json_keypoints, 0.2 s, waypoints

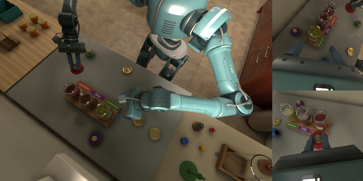R 565 -144 1024, 47 47 -75, 71 -70 0, 24. L 529 179 1060, 37 -52 -77, -81 -58 0, 86. Base. Camera 594 319 1571, -29 -26 -92, -73 68 4
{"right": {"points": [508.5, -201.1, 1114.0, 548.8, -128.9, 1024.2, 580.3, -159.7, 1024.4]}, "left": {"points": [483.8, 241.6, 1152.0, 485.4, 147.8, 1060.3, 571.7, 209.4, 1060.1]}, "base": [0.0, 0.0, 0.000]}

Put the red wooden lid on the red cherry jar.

{"right": {"points": [530.1, -203.5, 1134.8, 575.0, -135.6, 1045.2, 597.9, -158.1, 1045.4]}, "left": {"points": [483.9, 241.7, 1152.3, 485.5, 147.9, 1060.6, 571.8, 209.5, 1060.4]}}
